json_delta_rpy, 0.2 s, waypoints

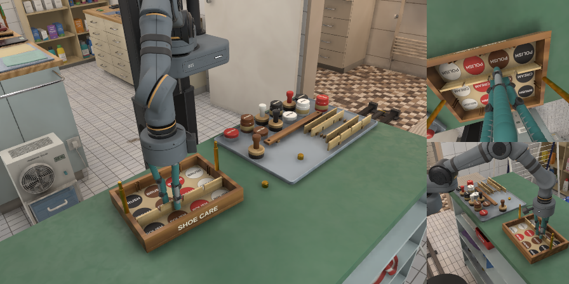R 532 -382 37, 1 0 -100, 42 -91 0, 22. Base. Camera 1103 -699 602, -66 53 -53, 65 76 -5

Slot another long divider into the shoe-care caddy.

{"arm": {"position": {"x": 0.9, "y": -0.4, "z": 1.0}, "rotation": {"roll": 0.5, "pitch": -0.2, "yaw": -0.1}}}
